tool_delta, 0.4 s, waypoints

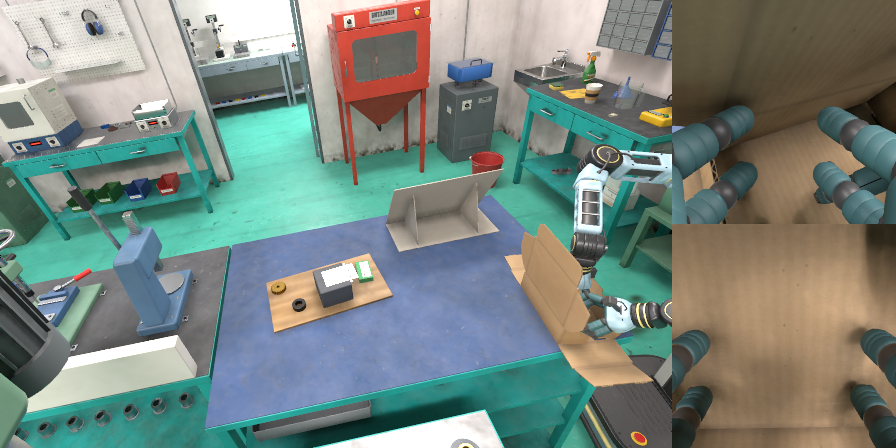R 607 915 739, 0 100 0, -2 0 100, 82, tips 19 -48 131, 19 50 131, -19 49 132, -19 -52 132. L 554 845 629, -63 56 54, 40 -36 84, 34, tips 18 26 131, 19 -24 131, -19 -24 130, -19 26 131. Base. Camera 936, -8 58 81, 99 13 0

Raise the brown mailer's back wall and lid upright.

R500507437500500501476t500513500i500487500m500489500r500512500 L495497505500499499505t500499500i500495501m500493502r500500500 B500500500
